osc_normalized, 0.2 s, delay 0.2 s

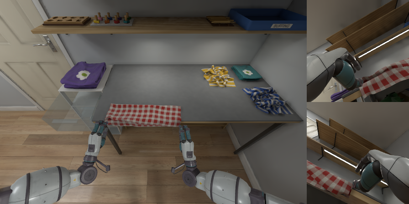R 521 -174 816, 99 8 -9, 9 0 100, 31, tips 21 32 153, 30 83 155, 6 84 155. L 535 294 836, 95 -11 -28, -28 2 -96, 31, tips 21 -32 153, 30 -83 154, 6 -83 154. Base. Head 0 49. Camera 161 0 1494, 66 0 -75, 0 -100 0

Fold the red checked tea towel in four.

[0.000, 0.000, 0.000, 0.000, 0.000, 0.000, 0.49, 0.000, 0.000, 0.000, 0.000, 0.000, 0.000, 0.000, 0.000, 0.000, 0.000, 0.000, 0.000, 0.000, 0.000, 0.000, 0.48, 0.000, 0.000, 0.000, 0.000, 0.000, 0.000, 0.000, 0.000, 0.000, 0.000, 0.000, 0.000, 0.000, 0.000]
